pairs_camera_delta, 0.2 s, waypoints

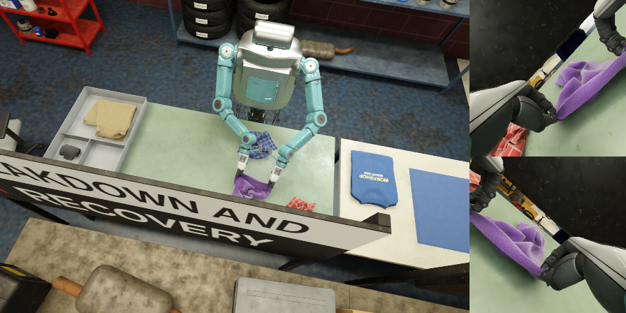R 36 99 1664, -12 61 78, -34 72 -61, 0, tips 14 44 121, 20 57 125, 4 56 124. L 214 164 1639, -12 61 79, 34 -72 61, 0, tips 16 -42 123, 22 -56 126, 5 -52 125. Base. Camera 1585, 5 -46 -89

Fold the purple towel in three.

R: position x=+0 y=+0 z=-2 rotation rx=+0.0 ry=+0.0 rz=+0.1 thumb thumb_x=+5 thumb_y=+26 thumb_z=-14 index index_x=-1 index_y=-22 index_z=-10 middle middle_x=+1 middle_y=-11 middle_z=-5 | L: position x=+1 y=+0 z=-2 rotation rx=+0.0 ry=+0.1 rz=-0.2 thumb thumb_x=+3 thumb_y=-30 thumb_z=-16 index index_x=-3 index_y=+25 index_z=-12 middle middle_x=-1 middle_y=+11 middle_z=-6
